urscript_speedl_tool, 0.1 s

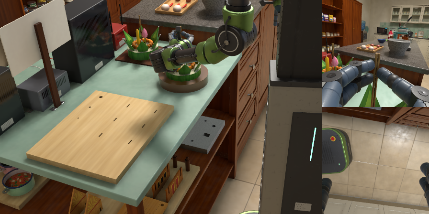R 440 708 1621, 0 100 0, 20 0 98, 126, tips 0 -75 146, 12 74 147, -12 74 147. L 32 685 1588, 5 -2 100, 100 2 -5, 3, tips 0 11 145, 12 -10 146, -12 -9 147. Base. Camera 896, -4 55 84, 100 7 0

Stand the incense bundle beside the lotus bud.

speedl(in_tool([0.000, 0.000, 0.000, 0.00, 0.00, 0.00]), a=5) # right
rq_move(0) # right
set_thumb([0.000, 0.000, 0.000]) # right
set_index([0.000, 0.000, 0.000]) # right
set_middle([0.000, 0.000, 0.000]) # right
speedl(in_tool([-0.005, 0.005, 0.000, 0.00, 0.00, 0.00]), a=5) # left
rq_move(255) # left
set_thumb([0.000, 0.000, 0.000]) # left
set_index([0.000, 0.000, 0.000]) # left
set_middle([0.000, 0.000, 0.000]) # left
set_base([0.000, 0.000, 0.00])
